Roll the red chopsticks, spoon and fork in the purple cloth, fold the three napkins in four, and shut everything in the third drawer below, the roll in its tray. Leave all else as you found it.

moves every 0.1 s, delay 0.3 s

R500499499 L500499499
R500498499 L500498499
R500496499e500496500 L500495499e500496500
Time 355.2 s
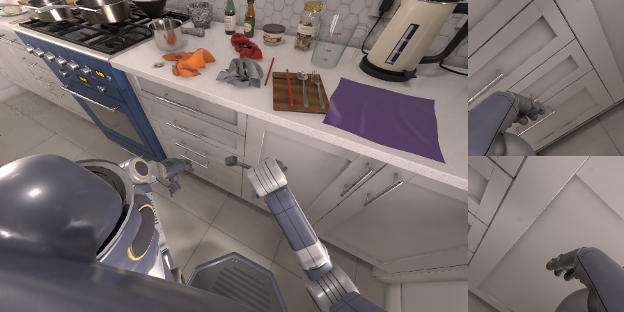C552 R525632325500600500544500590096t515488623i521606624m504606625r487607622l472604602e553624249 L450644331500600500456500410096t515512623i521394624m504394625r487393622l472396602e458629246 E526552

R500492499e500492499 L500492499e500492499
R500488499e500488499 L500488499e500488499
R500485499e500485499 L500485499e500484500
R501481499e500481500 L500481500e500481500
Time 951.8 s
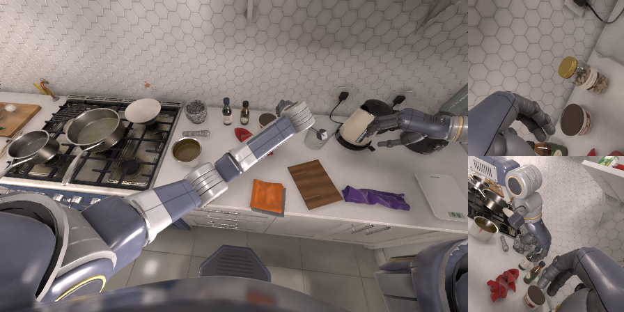C557 R605603331464590523425457550034t515522624i524572625m506572625r490541566l479539559e623572236 L545628370477593528453514413030t515476624i524431625m506431626r491460566l479461560e478604294 E506557

hold
R498502500 L498502500
R498508501e500508503 L498508501e501506501
R498514500e500515502 L498514500e501514501
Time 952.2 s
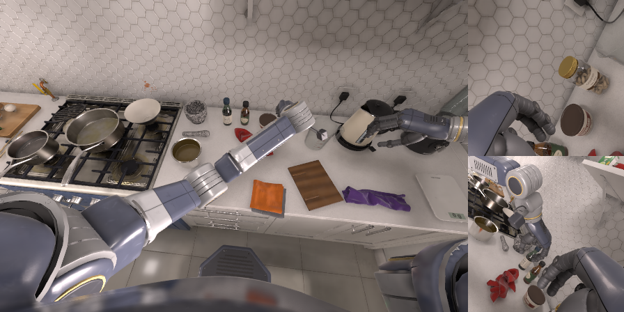C557 R605602331464590524425457550034t515522624i524572625m506572625r490541566l479539559e623572235 L545627370477593528453514413030t515476624i524431625m506431626r491460566l479461560e478604294 E506557

R499518499e500520502 L499519499e501519501
R499522498e500523502 L499522498e501520500
R499525498e499524502 L499524498e501521500
R498523498e500523502 L499523499e501521500
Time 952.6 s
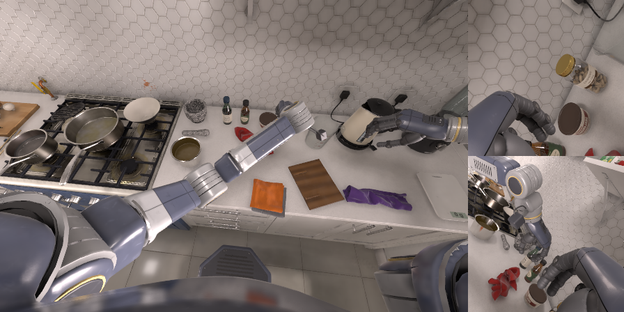C557 R605603331464590523425457550034t515522624i524572625m506572625r490541566l479539559e623574235 L545628370477593528453514413030t515476624i524431625m506431626r491460566l479461560e478605294 E506557

R498521499e500522502 L499521499e501520501
R498520499e500521502 L498520499e501519501
R499519499e500520502 L498519499e501519500
R499518499e500519502 L498518499e502519501
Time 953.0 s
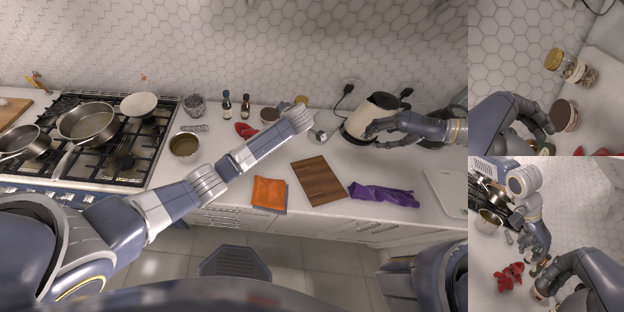C557 R605604331464590524425457550034t515522624i524572625m506572625r490541566l479539559e623573236 L545629370477593528453514413030t515476624i524431625m506431626r491460566l479461560e478604293 E506557

R498519499e500521502 L499519499e501519501
R498520499e500521502 L499519499e501519501
R498520499e500521502 L499520499e501519500
R499518499e500520502 L499518499e501519501
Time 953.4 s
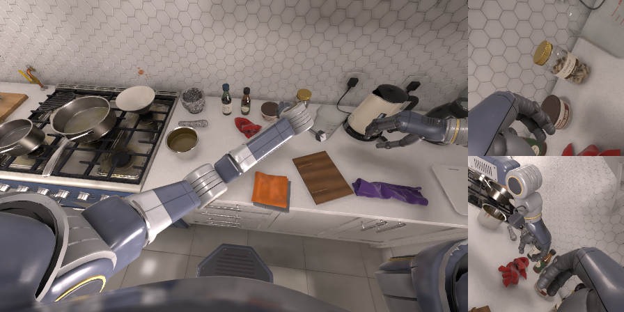C557 R605604331464590524425457550034t515522624i524572625m506572625r490541566l479539559e623573236 L544629370477593528453514413030t515476624i524431625m506431626r491460566l479461560e478605293 E506557

R499519499e500521502 L499520499e501520501
R499519499e500521502 L498520499e501520501
R498517498e500519502 L498517499e502519501
R498511498e501514502 L499511499e502515502
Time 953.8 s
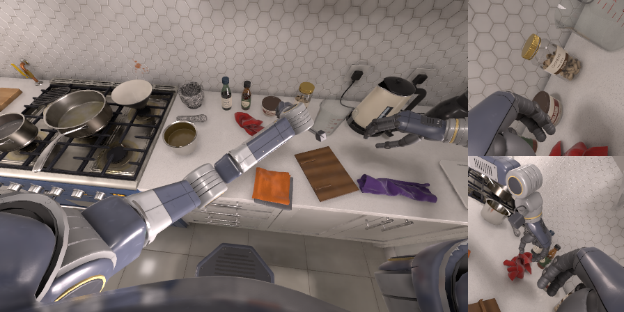C557 R605604331464590524425457550034t515522624i524572625m506572625r490541566l479539559e623573236 L545629370477593528453514413030t515476624i524431625m506431626r491460566l479461560e478604293 E506557

R499504499 Le502507501
R499500499
hold
L498501498
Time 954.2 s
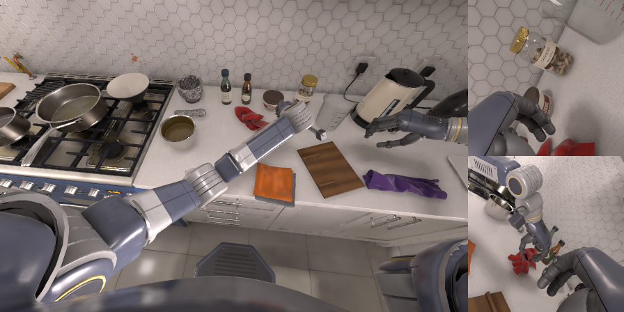C557 R605603331464590523425457550034t515522624i524572625m506572625r490541566l479539559e623572235 L545628370477593528453514413030t515476624i524431625m506431626r491460566l479461560e478604294 E506557

hold
hold
L499501500499499499500
L499503501498498499500t500499500i500501500
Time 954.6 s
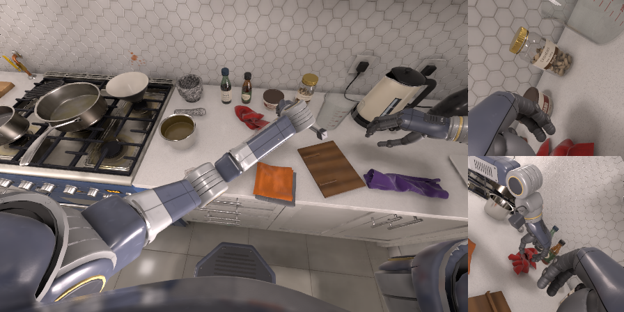C557 R605602331464590524425457550034t515522624i524572625m506572625r490541566l479539559e624572236 L545627370477593528453514413030t515476624i524431625m506431626r491460566l479461560e479604294 E506557

L500506502497496498500t500496500m500503499l500499499
L500509504496495498500t500499500m500501499l500499500
L500511505495494497500t500498500i500501500m500502499
L500512505494493496500t500501500m500499500
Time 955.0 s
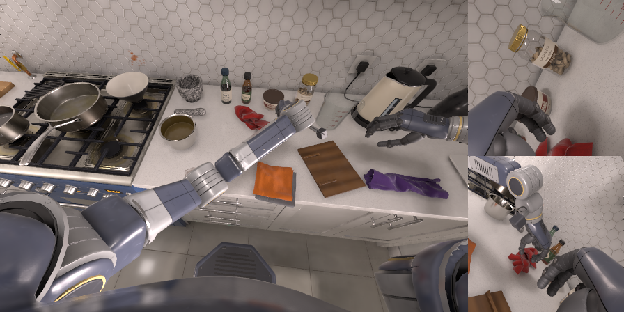C557 R605602331464590524425457550034t515522624i524572625m506572625r490541566l479539559e624572236 L545628371477594526454513412030t515476624i524431625m506431626r491460566l479461560e479604294 E506557

L500512505494493496500
L500511504495494497500
L499511502496496498500
L499511501498498499500
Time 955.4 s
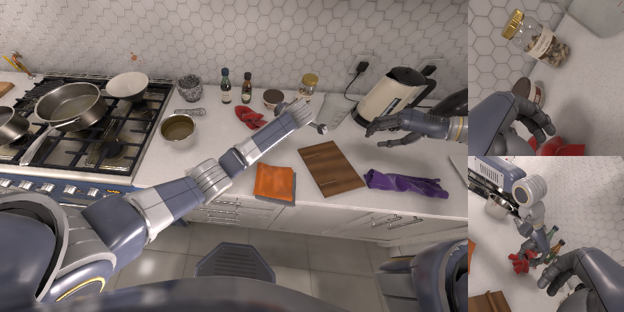C557 R605603331464590524425457550034t515522624i524572625m506572625r490541566l479539559e623572236 L545633373479596517463508407026t515473624i524432625m506433625r491460566l479460560e482600295 E506557

L499510500
L499509499
L499509499
L498509499m500501500
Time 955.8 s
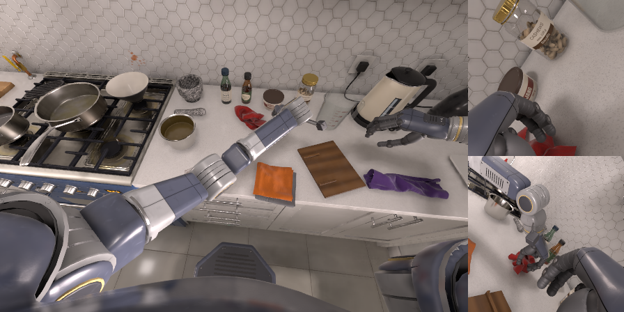C557 R605603331464590524425457550034t515522624i524572625m506572625r490541566l479539559e623572235 L546639374481598509469503405027t515474624i524432625m506432625r491460566l479460560e484597296 E506557

L499509499t500496500i500501500l500500499
L498509499500499500500t500499500l500501500
L499506499
L499503499t500502500
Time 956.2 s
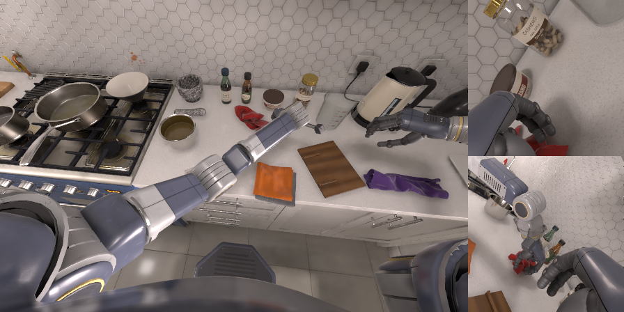C557 R605603331464590524425457550034t515522624i524572625m506572625r490541566l479539559e623572236 L546643374481598510469503405027t515474624i524432625m506432625r491460566l479460560e484598296 E506557

hold
L498500499
hold
hold
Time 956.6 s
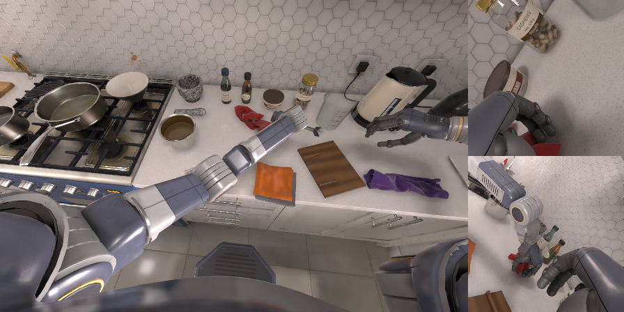C557 R605603331464590524425457550034t515522624i524572625m506572625r490541566l479539559e623572236 L546646374481598509470503405025t515473624i524433625m506433625r491460566l478461560e485598295 E506557

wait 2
Lt500499500
Lt501493498i500503499m500503499r499500499l501499499
Lt500499500i500499500m500500501r499500500l501500500
Lt500493498i500503499m500503499r500500499l500500499
Lt501487497i499506499m500506498r500500497l500500497
Lt500502501i500499501m500501500r500500501l500500501
Lt500502501i500499501m500500501r500500501l500500501
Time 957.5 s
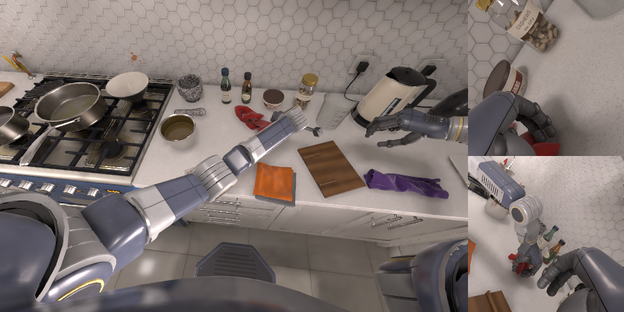C557 R605603331464590524425457550034t515522624i524572625m506572625r490541566l479539559e623572236 L546646374481598509470503405021t516470623i524435625m506434625r490460566l479461559e485598295 E506557

Lt499508503i501497501m500497502
L498499499t500502501m500499501
Lt500495499i500503499m500503499
Lt500497500i500505500m500504500
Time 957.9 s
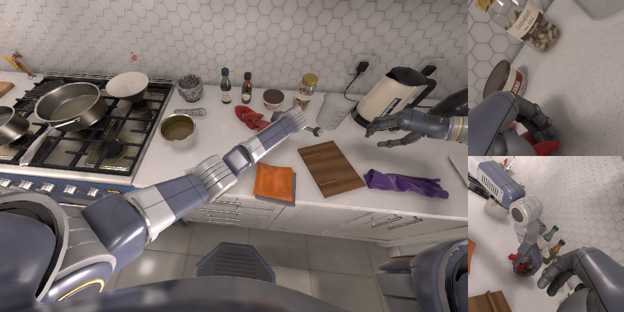C557 R605603331464590524425457550034t515522624i524572625m506572625r490541566l479539559e623572236 L546646374481598509470503405017t516468623i523435625m506437625r490460566l479461559e485598295 E506557

L498499498t500495499i499502500m500503499
Lt500501501i500500501m500500501
L497499499t500501500i500501500m500501500
Lt500493498i500505499m500504499r500499499l501500499
L498499499500500499500t499500500i500502500m500501500r500500501l501500500
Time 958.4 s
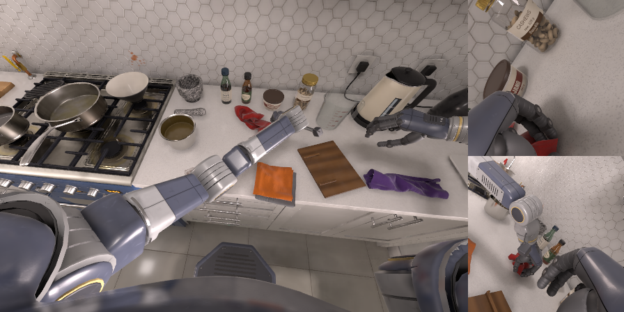C557 R605603331464590524425457550034t515522624i524572625m506572625r490541566l479539559e623572236 L546646374481598509470503405012t515466624i524439625m506439625r490460566l478461559e484598295 E506557

Lt500494498i500503499m500503499r500500499l500500499
Lt501488496i499506498m500506498r500500497l500500498
Lt502482493i498509497m499509496
Lr500500497l501499497
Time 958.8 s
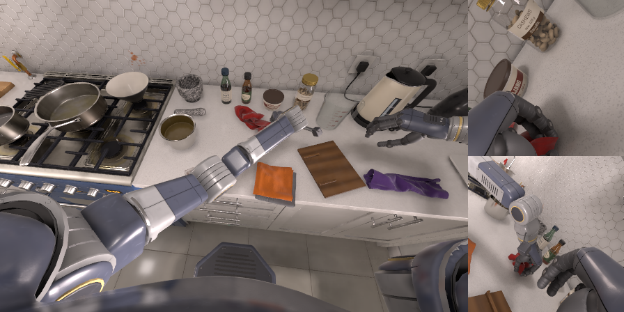C557 R605603331464590524425457550034t515522624i524572625m506572625r490541566l479539559e623572236 L545646374481598509470504405006t515463623i523441625m506441625r490460565l479461559e484598295 E506557

Li499506498r500500497
Lt501490496l501499498
L499499499m500505498r500500497l500500498
Lt501490496i499507498m500506498l500500498
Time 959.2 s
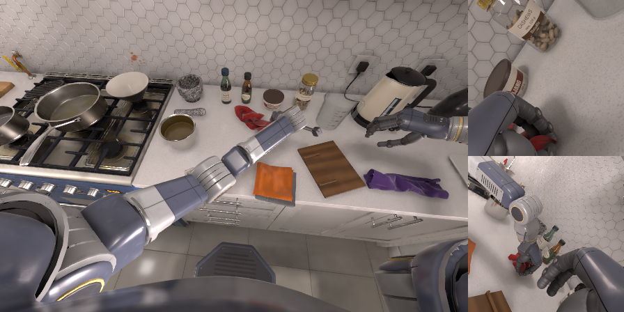C557 R605603331464590524425457550034t515522624i524572625m506572625r490541566l479539559e623572236 L545646374482598509470504405000t516455621i522445624m506446623r490460562l479461556e484599295 E506557

Lr500499497l500500498
Lt501489496l500499498
Li499507497m500506497
Lt501489496r499499499l500499499
Li499508497m500507497l500499499
Lr500499499
Lt500489495r500498499
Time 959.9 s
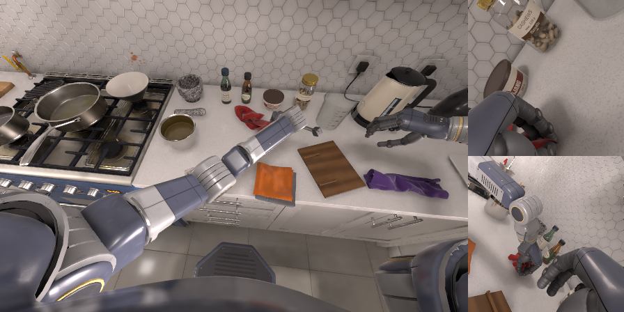C557 R605603331464590524425457550034t515522624i524572625m506572625r490541566l479539559e623572236 L545646374482598509470504405000t517453621i523445624m506446624r490459557l478459552e484598295 E506557

hold
Li498508497
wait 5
L499497498500501500500
R497499500 L498494497501503499500
R496499501501499499500 L498489495501505499500
R494499502 L497485494501506498500
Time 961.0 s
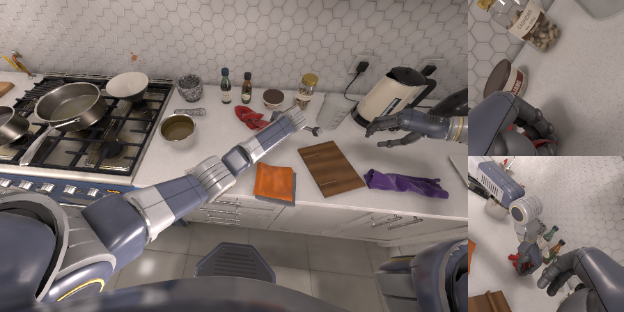C557 R605603331464590524425457550034t515522624i524572625m506572625r490541566l479539559e623572236 L545646374482598509470504405000t517453621i523445625m506447624r490457556l478458551e484599295 E506557

R493499504502499499500 L497482493501508498500
R492500505502499498500 L496482491501509498500
R491502507502499498500 L497483489500511497500
R490503508502499499500 L496485488500512497500
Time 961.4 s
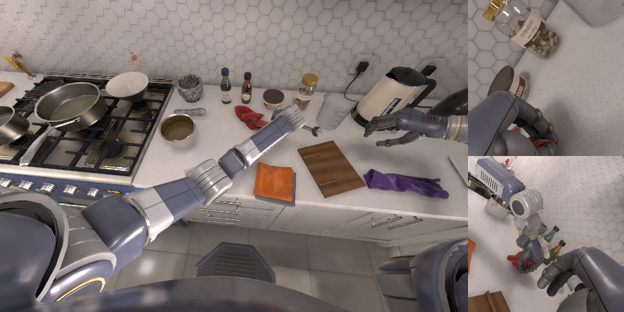C557 R604603332465590524424457549034t515522624i524572625m506572625r490541566l479539559e623572236 L545642373484598512464505407000t517453621i523446625m506447624r490457556l478458551e481602294 E506557

R489505509503499500500 L495487487500513497500
R489506510503500500500 L495488486500513497500
R489506510503500499500 L495489485499513496500
R488505510 L495489485499514496500
